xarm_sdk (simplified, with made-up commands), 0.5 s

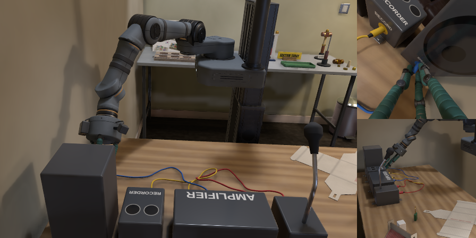R 445 664 60, 1 70 -72, 0 72 70, 24. Base. Camera 234 1310 588, -1 -91 -43, -100 -1 5
arm.set_servo_cartesian([445.0, 663.8, 60.2, 135.8, 0.3, 179.6])
arm.set_gripper_position(157)
base.move(0.0, 0.0, 0.0)

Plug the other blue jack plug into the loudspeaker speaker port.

arm.set_servo_cartesian([445.4, 625.8, 100.0, 137.9, 0.4, 179.5])
arm.set_gripper_position(378)
